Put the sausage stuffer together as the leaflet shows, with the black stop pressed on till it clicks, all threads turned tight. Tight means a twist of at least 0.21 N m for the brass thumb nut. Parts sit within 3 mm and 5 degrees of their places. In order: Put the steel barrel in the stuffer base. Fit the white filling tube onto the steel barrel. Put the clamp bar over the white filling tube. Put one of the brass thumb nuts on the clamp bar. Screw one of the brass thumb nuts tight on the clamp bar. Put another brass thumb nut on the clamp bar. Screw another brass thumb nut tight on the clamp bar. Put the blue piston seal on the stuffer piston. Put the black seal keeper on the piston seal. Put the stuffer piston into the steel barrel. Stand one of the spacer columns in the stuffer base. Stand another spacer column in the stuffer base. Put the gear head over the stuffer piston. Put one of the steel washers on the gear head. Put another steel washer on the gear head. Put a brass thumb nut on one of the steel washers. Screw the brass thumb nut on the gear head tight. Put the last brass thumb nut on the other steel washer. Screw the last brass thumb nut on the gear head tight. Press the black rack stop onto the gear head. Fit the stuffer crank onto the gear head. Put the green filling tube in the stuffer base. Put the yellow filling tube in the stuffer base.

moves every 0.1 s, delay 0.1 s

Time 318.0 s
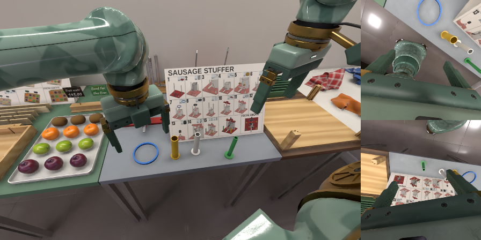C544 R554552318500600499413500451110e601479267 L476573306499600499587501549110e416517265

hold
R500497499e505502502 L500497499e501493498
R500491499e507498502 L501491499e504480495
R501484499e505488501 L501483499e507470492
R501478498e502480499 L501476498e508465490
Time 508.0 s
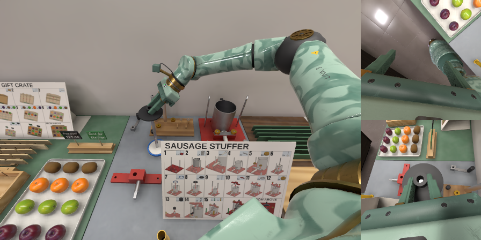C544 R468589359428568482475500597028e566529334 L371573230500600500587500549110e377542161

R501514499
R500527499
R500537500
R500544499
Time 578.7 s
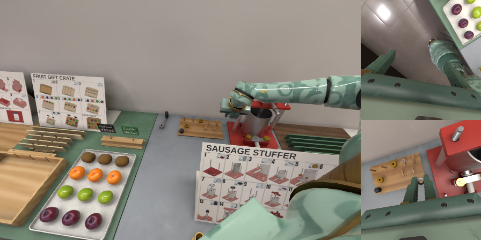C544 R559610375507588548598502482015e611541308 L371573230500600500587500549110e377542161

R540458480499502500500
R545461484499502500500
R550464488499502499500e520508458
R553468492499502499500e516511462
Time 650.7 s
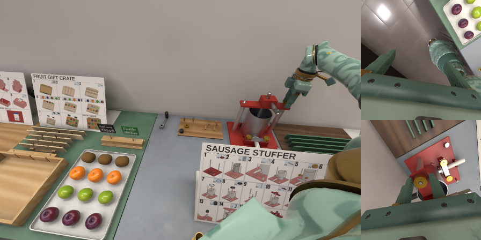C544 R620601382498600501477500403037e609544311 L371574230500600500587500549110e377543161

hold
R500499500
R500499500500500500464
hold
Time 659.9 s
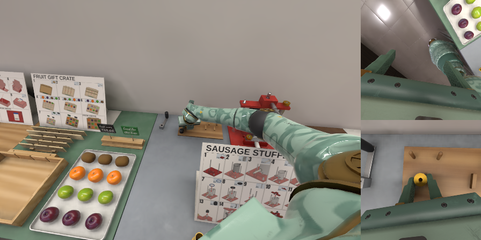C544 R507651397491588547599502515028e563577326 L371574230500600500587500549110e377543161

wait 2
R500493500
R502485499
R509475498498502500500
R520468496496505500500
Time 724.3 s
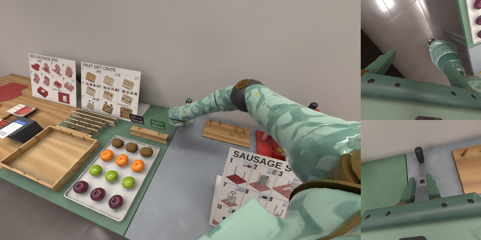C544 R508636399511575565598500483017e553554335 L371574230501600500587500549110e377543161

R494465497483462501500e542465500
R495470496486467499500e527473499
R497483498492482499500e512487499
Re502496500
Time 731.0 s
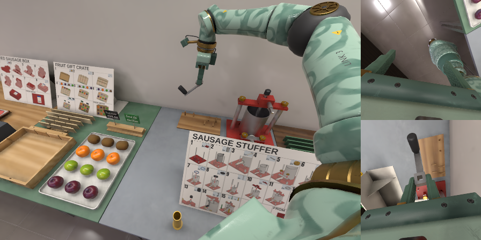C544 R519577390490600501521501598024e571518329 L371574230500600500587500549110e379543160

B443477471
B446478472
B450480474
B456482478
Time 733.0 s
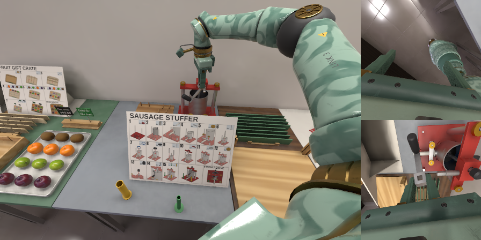C544 R523583390511599503475500597024e562519333 L371574230500600500587500549110e377542161

R510515504508464486500e510507501
R509514505510464487500e516506499
R507514505511464489500e521508498
R506515505512464490500e527511496
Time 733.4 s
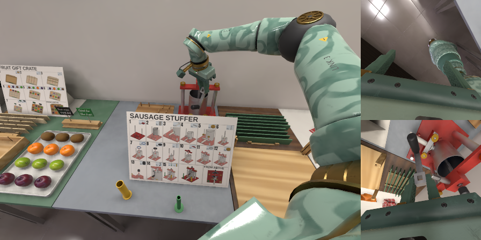C544 R527590392524593526429499570024e568522333 L371574230500600500587500549110e377543161

R505514505514464492500e529509494
R504513505515465494500e531509492
R503511504513468496500
R502508502510476498500
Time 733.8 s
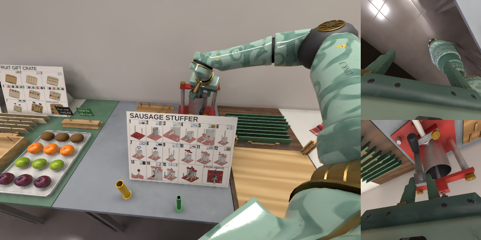C544 R528596394514582555403499526024e581527330 L371574230500600500587500549110e377542161

R501505501507485499500
R500502501503493500500
hold
hold
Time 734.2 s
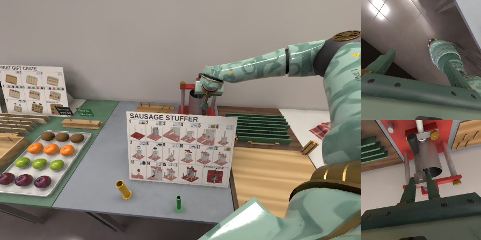C544 R529598395503577563400499506024e585529328 L371574230500600500587500549110e377543161

R501499499
R501499500
R500499503501500500500
R499499507
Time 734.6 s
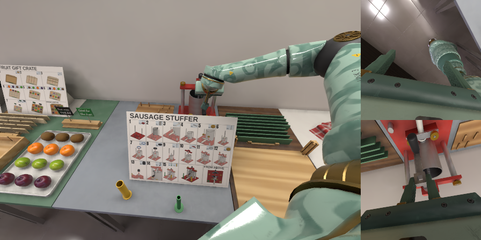C544 R529598395503577563400499507024e585529328 L371574230500600500587500549110e377543161

R499499509501500501500
R500499509
R500499505
hold
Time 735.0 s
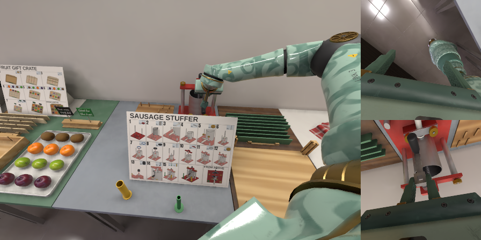C544 R529598399502577564400498507024e584529329 L371574230500600500587500549110e377543161

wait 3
R501499500
hold
R501499499
hold
hold
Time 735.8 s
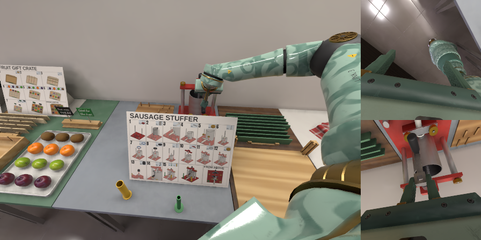C544 R529598399502577564400498507024e584529329 L371574230500600500587500549110e377543161

hold
R500499501500499500500
R499499502
R499500503
R499500504
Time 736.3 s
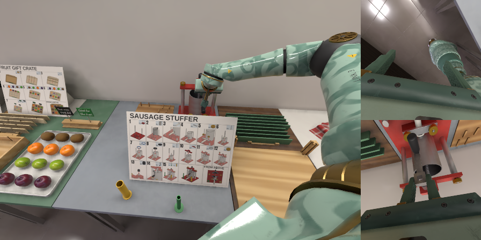C544 R528598400502577564400498506024e584529329 L371574230500600500587500549110e377543161

R500499505
R501499505
R501499505
R501499505
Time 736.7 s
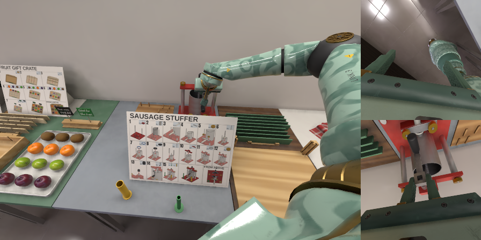C544 R528598402502577564400497506024e583530329 L371574230500600500587500549110e377543161

R501499505
R501500505
R501500505
R501499505
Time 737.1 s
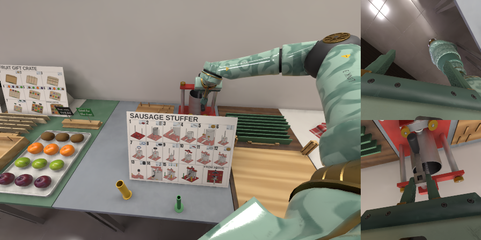C544 R529598404502577564400497506024e582530330 L371574230500600500587500549110e377543161

R501499505
R501499505
R501499504
R501499504
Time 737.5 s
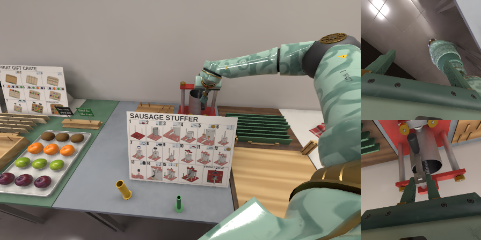C544 R529598407502577564400497506024e581530330 L371574230500600500587500549110e377543161

R501499503
R501499500
hold
hold
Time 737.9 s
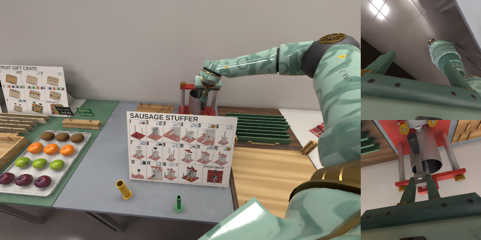C544 R529598407502577564400497506024e581530330 L371574230500600500587500549110e377543161

hold
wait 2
R501500500500500500515
hold
hold
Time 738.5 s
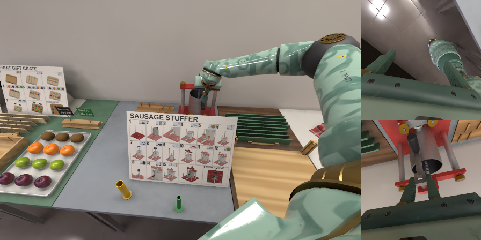C544 R529598407502577564400497506039e581530330 L371574230500600500587500549110e377543161

hold
R500498499
R500494498
R500488497
R499478493
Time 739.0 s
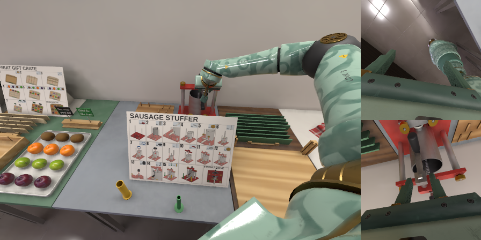C544 R529597406502577564400497506039e582529330 L371574230500600500587500549110e377543161

R498469487499500500512
R494469473494501500500
R489474458489501501500
R485478448486501501500
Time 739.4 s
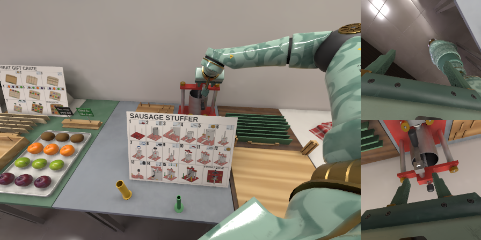C544 R527585398502580560400497506051e585523327 L371574230500600500587500549110e377543161

R483482443485501501500
R482488441484501501500
R482493439483500501500
R482499439484500500500
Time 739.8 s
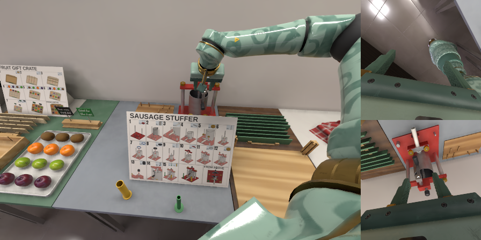C544 R520579374500591542400497507051e586517325 L371574230500600500587500549110e377543161

R483504438485501500500
R484510439486501501500
R485516440487500501500
R485523442488500501500
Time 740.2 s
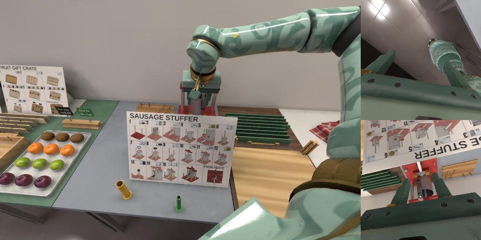C544 R513581349499597524400498508051e583517326 L371574230500600500587500549110e377543161

R486527444489500501500e485505508
R487529446490501501500e482507509
R487531446492501501500e479514512
R487533447493500501500e474518513
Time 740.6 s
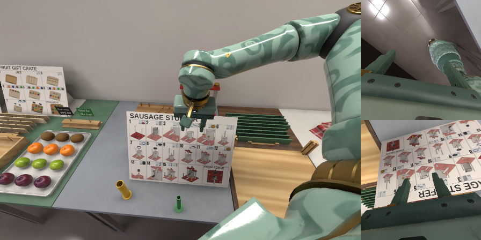C544 R507592326499599510400498509051e575520330 L371574230500600500587500549110e377542161

R487534448494500501500
R487536449494500501500
R486535452495500502500
R488534457
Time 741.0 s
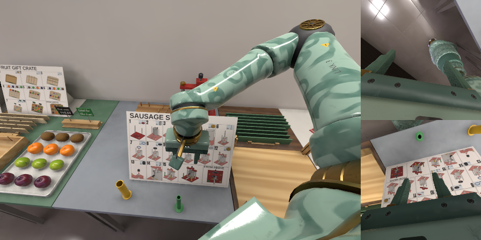C544 R502606305499600503400499509051e561529335 L371574230500600500587500549110e377542161

R490531463498500501500
R492523473498500501500
R495515483
R498507492
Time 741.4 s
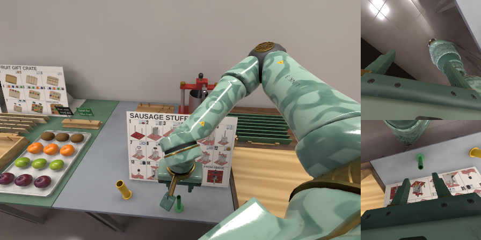C544 R498618292498600500400498509051e549538337 L371574230500600500587500549110e377543161

hold
hold
hold
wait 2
R500500500
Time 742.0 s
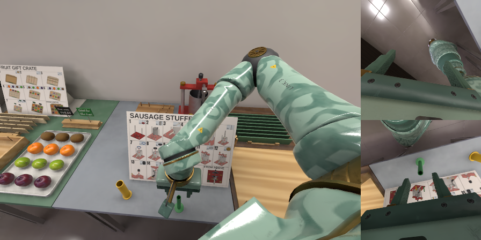C544 R497619291498600500400498509051e548539337 L371574230500600500587500549110e377543161

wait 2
R500505500
R500511501500500499500
R500519501
R500525501500500499500
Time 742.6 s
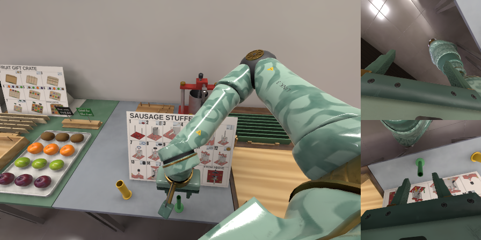C544 R497623292499600500400499509051e547541337 L371574230500600500587500549110e377543161

R501526500
R501523499
R500518500
R500513500500499500500
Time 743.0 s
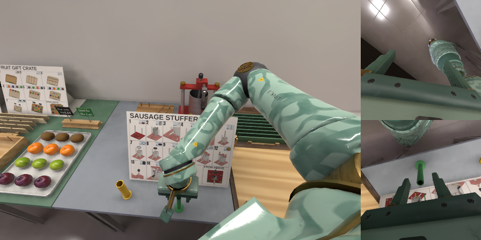C544 R497633292500600500400500509051e545548336 L371574230500600500587500549110e377543161

R500507500
R501502499500500500500
hold
R500499500500500500460
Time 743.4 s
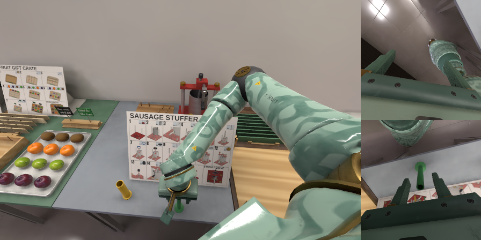C544 R497635292500600500400500509051e545549336 L371574230500600500587500549110e377543161

R500499500500500500460
R500500500500500500460
R500500500500500500482
hold
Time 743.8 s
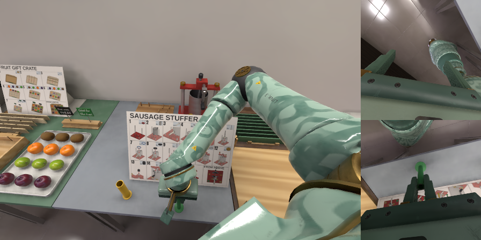C544 R497635292500600500400500509014e545549336 L371574230500600500587500549110e377543161

hold
R500493500
R500485501
R500472505
R500460510500501500500
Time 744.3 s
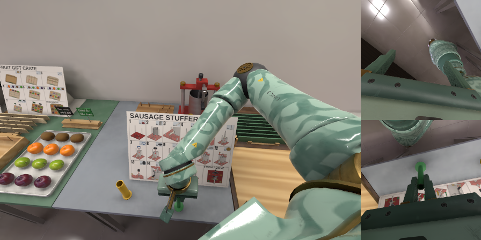C544 R497629293500600500400500509014e546545336 L371574230500600500587500549110e377543161

R500451518
R500447525500501499500
R499444529500502499500
R499444531500502499500
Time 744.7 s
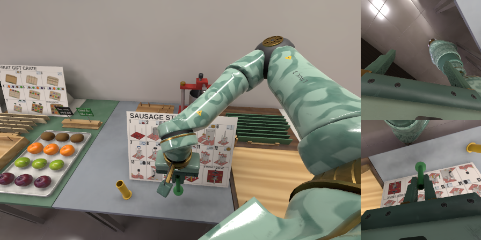C544 R497607302499600500401499511014e556529336 L371574230500600500587500549110e377543161

R500446533500502499500
R501447535500502499500
R501449537500502499500
R501450540500502499500
